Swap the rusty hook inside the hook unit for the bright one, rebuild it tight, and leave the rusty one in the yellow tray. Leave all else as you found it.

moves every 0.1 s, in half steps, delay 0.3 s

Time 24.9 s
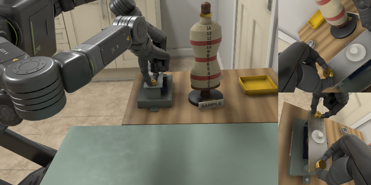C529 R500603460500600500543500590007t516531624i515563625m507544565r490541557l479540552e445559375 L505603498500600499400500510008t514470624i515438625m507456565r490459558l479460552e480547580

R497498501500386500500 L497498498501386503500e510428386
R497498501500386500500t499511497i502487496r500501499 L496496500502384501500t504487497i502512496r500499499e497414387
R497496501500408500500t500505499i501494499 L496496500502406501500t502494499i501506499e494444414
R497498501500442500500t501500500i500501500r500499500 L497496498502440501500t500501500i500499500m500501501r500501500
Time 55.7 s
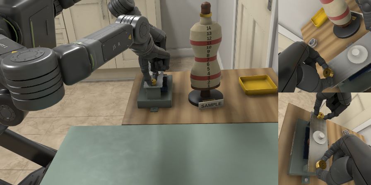C529 R500603460500600500537500593007t516531624i515563625m507544564r490541557l478541552e446555375 L505603499500600500400500503009t514470624i516438625m507455564r490459557l478459552e480534577

R498498499501384503500 L497498498502384501500r499499499e510478396
R498498499499390502500t500509498i502489497 L498498499502392501500t504489497i501509497e500466401
R498498499500420500500t500502499i501497499 L497498498500420500500t501497499i500503499
R498498499500456500500t500499500i500501500 L498496499500454500500t500501500i500499500r500501500
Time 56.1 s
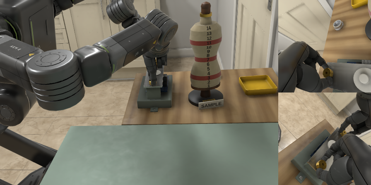C529 R500603460500600500468500595008t516531624i515563625m507545562r490542556l478542551e455559385 L505603499500600500422500438008t513470624i516438626m507455563r490458556l478458551e484532558

R497498501500490500500t500498500i500501500 L498498499502488501500t500502500
R497498501499518502500t500497500i500501500 L497498498501516503500t501502500i500499500
R497498501498556499500 L497498501499556502500t501503500i500498500
R497498501498590499500 L497498501499590502500t500503500i500497500e490478562
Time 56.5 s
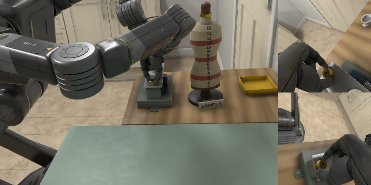C529 R500603460500600501436499577010t515530624i515566626m507545562r490542556l478542551e461559393 L505603498500600500449500414011t513471624i516436626m507455563r490458556l478458551e484530550

R497496501498612499500 L496498502500610500500i500498499
R497496501500616500500i500500499 L496498502501614498500t501501500m500501503r500500502l500501502
R499496502501610498500e445476445 L496498502500610500500t501500500m500501506r500501506l501502503e479500598
R499498502501604498500 L499498502500604500500i499500500l501502505
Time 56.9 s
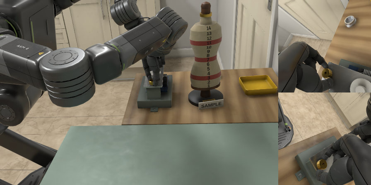C529 R500603459500600499480501598013t515528624i515567626m507545562r490542556l478542551e454559383 L505603498499600500415500448015t513474624i516433626m507455563r490459556l478458551e482527558

R498496503501598498500i500499500e475480480 L499498502498598499500t501499500m500500506r500500503l500500504e471508593
R498498503503596499500i500499500e483482485 L499498502498596499500m499500506r500500502l500500502
R498498503503592499500 L499498502499592502500r500500502l500500502
R500498500500592500500i500500501m500499503r500499502l500499501 L499498502499590502500e471508562
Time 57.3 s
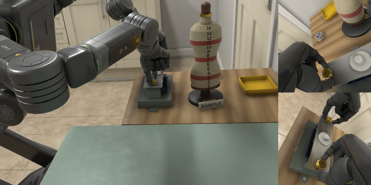C529 R500603459500600499546501589013t515528624i515567625m507545562r490542556l478542551e445555374 L505603498500600501401500514015t514474624i515433625m507456569r490460562l478460556e478528576

R499496502500590500500 L500498504499588502500m500500501r500500502e474494542
R500496500500586500500 L501498503498584499500r500500502l501500502
R499496502501578498500i500500499m500500505r500500502l500500502 L500496500498578499500r500500502
R499500502500574500500t500499500i500500499r499501504l501498506 L498498499498572499500e502540520
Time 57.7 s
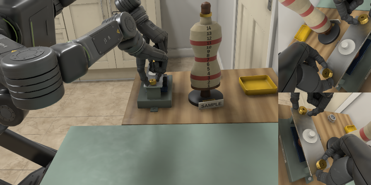C529 R500603459500600500588500548013t515528624i515567626m507544565r490541558l478541552e446553375 L504603498499600501426499567014t515474624i515432625m506457574r490460564l478460558e472529588

R499500502500576500500t500499501r500501504 L500498500498574499500e511578521
R499498502499580502500m500500502r500500504l500500503 L500498500500580500500e518610516
R499498502497582501500m500500505r500499504l500500503 L499498502500584500500t500498500i500501500e523608498
R499496502498566499500t500505500i500496500 L497498501500568500500t500495500i500504500
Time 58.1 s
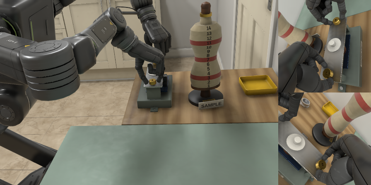C529 R500603460500600501600500500013t515527624i515567625m507544569r490541562l479539557e454552383 L505603498500600500466500594014t515474624i515432625m506457574r490460566l479460559e472534592

R498496499498544499500t500506500 L497496501498546499500
R497498498500522500500r500500501 L496498500498522499500t500495500i500504500
Rt500500499i500496500 Lt500501500i500505500
Rt500503499i500499500 Lt500497499i500502499
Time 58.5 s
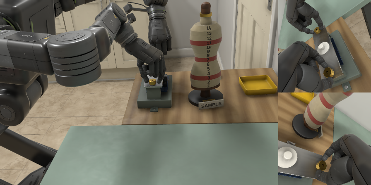C529 R500603460501600500591499458010t515529625i515565625m507543574r490540565l478539560e461553393 L505603498500600500509500600010t515471625i515435625m506457574r490460566l479460559e475549591

Rt501508498i501494499m499500499r500500499l501500499 L499498497t501491498i501507498m500500499r500500499l500500499
Rt501514497i502490497m500500497r500500497l501500497 L498498499t502485496i502511496m500500497r500500497l500500497
Rt501517495i502487495 Lt502484495i502512496
Ri502487496m500500497r500500497l501500497 Lt502484495i502512496m500500497r500500497
R499498497m500500497r500500497l501500497 Lm500500497r500500497l501499498
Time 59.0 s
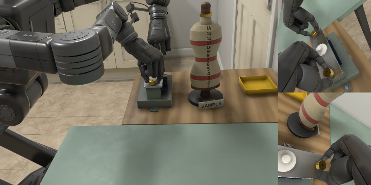C529 R500603460500600500589500454008t515530625i515563625m506544573r490540565l479539559e462553394 L505603498500600499512501599009t515470625i515437625m506456573r490460565l479460559e475550591

R498498496i502487496m500500497 Lm500500497l501499498
Rm500500497r500500497l500500498 Lm500500497r500500497l501499498
Rm500500497r500500497l500500498 Lm500500497r500499497l500500498
hold
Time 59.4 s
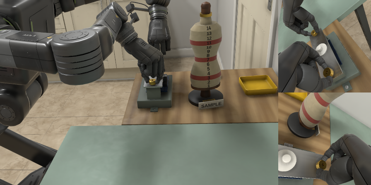C529 R500603460500600500589500454007t515531624i516563625m507544570r490540561l479539555e462553393 L505603498500600499512501599008t515469624i516437625m506456569r490460561l479460556e475550591

Rm500500497r500501498l500501498 Lm500500497r500499497l500500498
R499500497500498500500 L498498499500498500500
R499498497500490500500 L498498499500490500500
R499498497500474500500m500501498r499501499l500501499 L498498499503474499500m500499498r500499499l500499499
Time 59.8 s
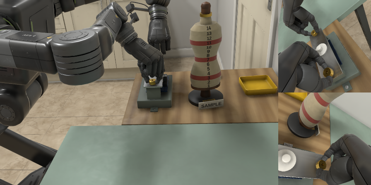C529 R500603460500600500589500454007t515531624i516563625m507544566r490540558l479539553e462553393 L505603498500600499512501599008t515469624i516437625m506456566r490459558l478460553e475550591

R499498497500448500500 L498498499503448499500
R499500497500426500500 L498496496501426498500e483448516
R498498496500418500500r500501499l500501499 L497496498498418499500
R498498496501418498500 L497496498500420500500e489436498
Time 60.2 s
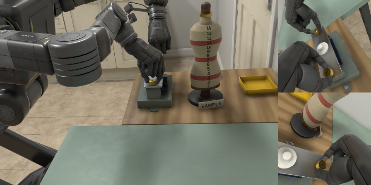C529 R500603460500600500595500469008t516531624i516563625m507545563r490542557l478541552e459553390 L505603498500600500497500600008t515469624i516437625m506455563r490458557l478459552e474548592

R498498499503418499500 L498498499499420502500
R498498499503416499500 L498498499502418501500
R498498499502414501500e459498463 L499498497500414500500e515480469
R498500499500412500500 L499498497500410500500
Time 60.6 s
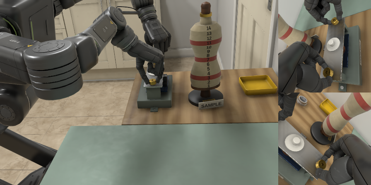C529 R500603460500600499598500520008t516531624i516563625m507545563r490542556l478542551e450554379 L505603499500600500448500585008t514469624i516437625m506455563r490458556l478458552e472537593

R498498499501408498500 L499496497498408499500
R498500499503406499500 L499498497500406500500e533488428
R499498497503406499500 L499498497501406498500t505485496r499499499l500500499
R498498499502404501500 L499496497503404499500
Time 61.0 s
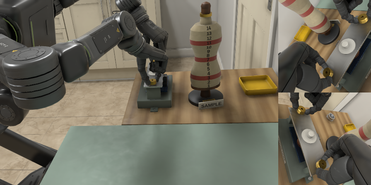C529 R500603460500600499572501569007t516532624i515564625m507545563r490542556l478542551e445554374 L505603498500600500410500544008t513469624i516437625m506455563r490458556l478458552e475534586

R498500499500402500500t500513496r500501500 L499498497502400501500e531496401
R498500499500398500500 L500498500500398500500
R498498499502398501500t500512497 L498496499500398500500e520504407
R497498501502416501500t500506498i501493498 L498498499502416501500t502493498i500505499
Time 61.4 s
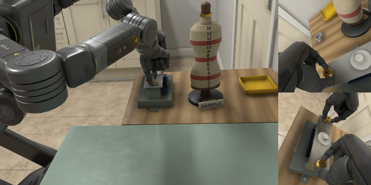C529 R500603459500600500519500598007t516533624i515564625m507545563r490542556l478542551e448557377 L505603498500600500401500484008t514469624i516437625m506455563r489457556l478458551e481533571

R497498501500444500500t501500500i500499500r500499500 L499498497502444501500t499500500i500499500e507498448
R497500501500476500500t501499500i500501500 L498498499t500501500
R497500501500502500500t500498500i500502500 L497498501502500501500t501502500i500498500
R497500501500534500500t500498500i500502500 L496500502502532501500t501502500i500498500e495490523
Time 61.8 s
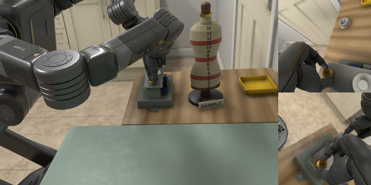C529 R500603459500600501465499594008t516532624i515565625m507545563r490543556l478542551e456560385 L505603498500600500423500436009t513470624i515437625m506455563r489457556l478458551e484533557

R497498501498568499500t500498500e464488459 L497500501500566500500t501502500
R498498499498592499500 L497498501500592500500m500500501r500500501l500500501
R499496502498600499500 L496496502499600502500t501502500m500501505r500501502
R499498502501600498500e459472460 L498498503500600500500t501501500m500501506r500502506l501502505e473506596
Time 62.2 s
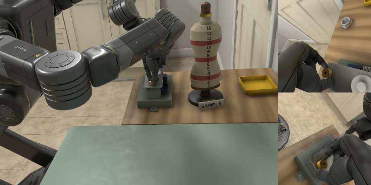C529 R500603459499600500481500598012t516530624i515568626m507545563r490542556l478542551e453560382 L505603498500600500414500449013t513472624i515434625m506455563r489457556l478458551e483531560

R498498503501596498500 L500498504500596500500i500499500m500500505r500501504l502503505
R499498502501594498500 L499498502500594500500m500500502r501503504l501502505
R498498503502592501500e495500497 L499498502500592500500m500500502r500501505l500500503e469512577
R499498502502592501500t500498500m500500502r500500501l500499501 L499500502499590502500m500500502l500499503
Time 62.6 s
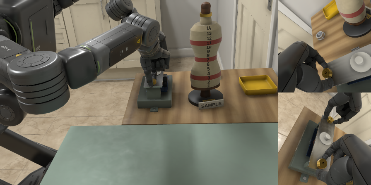C529 R500603459500600500544500590012t516529624i515568626m507545563r490542556l478542551e445554374 L505603498500600501401500511014t514474624i515433625m506456568r490459560l478460555e479531577

R499498502500590500500i500499500m500499505r500499502 L499500502499588502500m500500502l501500502
R500496500498588499500m500499505l501498503 L499498502499586502500m500500502r500500502
R500496500498584499500m500500502r500500502l501498503 L499498502498582499500m500500502
R500498500500580500500m500500502r500500502 L500496500498580499500m500500502l500500501
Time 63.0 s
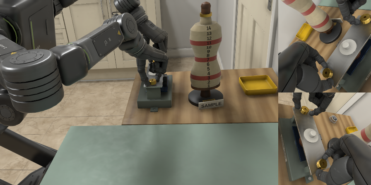C529 R499603459500600500586500551013t516528624i515568626m507544565r490542557l478541551e445554375 L504603498500600501423499564014t514474624i515432625m507456570r490460565l478460559e473533589

R499498502500578500500m500500505l501499503 L500498500498578499500m500500502
R499498502500582500500r500497504l500500504e554486562 L500498500498582499500m500500502e513570501
R499498502498584499500t499501500i500497500m499500505r500499506l500500505 L497498501500584500500t501498500
R500496500498570499500t499504500i500494500 L497498501500570500500t501495500i500504500
